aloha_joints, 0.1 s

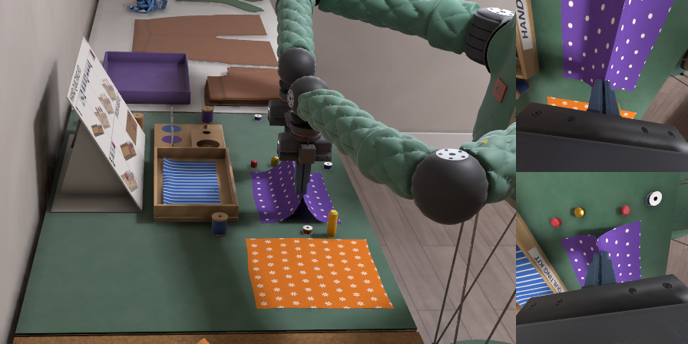R joints 96 50 -102 127 89 -82 -6, 607 -160 72, 0 0 -100, -99 12 0, 2. L joints 90 35 -94 119 -92 86 -13, 631 29 71, 0 0 -100, -99 12 0, 2. Torso joints 571. Camera 1134 1622 891, -22 -88 -43, -97 22 6
[1.573, 0.610, -1.644, 2.080, -1.612, 1.504, -0.222, 0.02, 1.681, 0.868, -1.772, 2.210, 1.553, -1.431, -0.110, 0.02, 0.571]

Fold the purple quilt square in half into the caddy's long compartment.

[1.596, 0.611, -1.622, 2.083, -1.580, 1.527, -0.230, 0.00, 1.704, 0.871, -1.749, 2.212, 1.588, -1.456, -0.114, 0.00, 0.571]
